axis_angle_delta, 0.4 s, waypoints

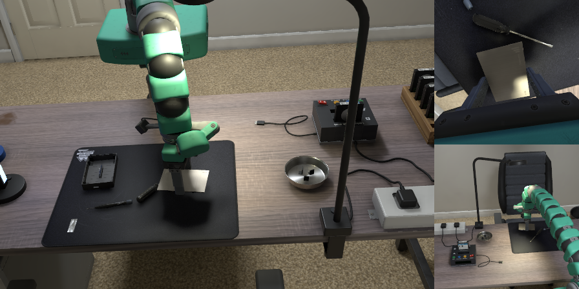R 759 141 65, 0 1 -100, -99 14 0, 75. Camera 1578 265 804, -78 -4 -62, 0 100 -6

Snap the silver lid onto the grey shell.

position: -2.8 -7.4 -0.1; rotation: 0.00 0.01 -1.00 25.9; gripper: 6.5
